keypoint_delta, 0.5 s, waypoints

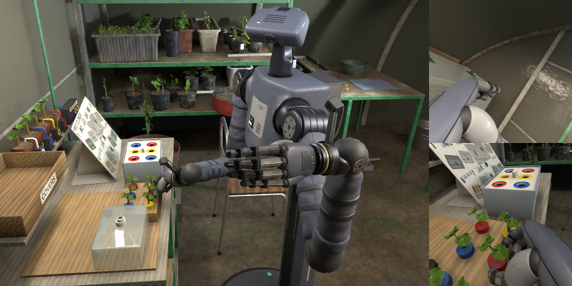R -238 764 1148, -67 73 -12, -18 0 98, 16, tips 15 25 124, 16 68 125, 6 43 72, -10 40 64, -21 40 58. L 47 298 577, -96 13 23, 27 36 89, 96, tips 15 12 123, 21 -106 124, 4 -106 125, -13 -107 122, -28 -104 102. Base. Camera 828, 0 43 90, 100 0 0

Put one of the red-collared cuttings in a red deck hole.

R500490500496500516502500484t500511498i501489498m500500495r500500495l501501496 L500500500 B500500500
